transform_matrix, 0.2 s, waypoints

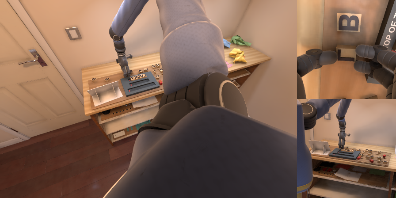R 699 -677 28, 0 0 -100, -85 52 -1, 28, tips 0 -27 158, 15 24 159, -15 24 160. Base. Head -59 51. Camera 96 -74 707, 32 -54 -78, -86 -52 0
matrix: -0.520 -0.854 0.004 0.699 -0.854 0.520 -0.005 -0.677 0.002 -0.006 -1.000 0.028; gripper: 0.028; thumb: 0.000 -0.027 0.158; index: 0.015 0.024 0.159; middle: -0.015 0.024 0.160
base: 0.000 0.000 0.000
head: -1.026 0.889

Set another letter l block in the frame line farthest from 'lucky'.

matrix: -0.636 -0.771 0.010 0.687 -0.771 0.636 -0.003 -0.678 -0.004 -0.010 -1.000 0.075; gripper: 0.014; thumb: 0.000 -0.025 0.158; index: 0.015 0.022 0.159; middle: -0.015 0.021 0.159
head: -1.024 0.889
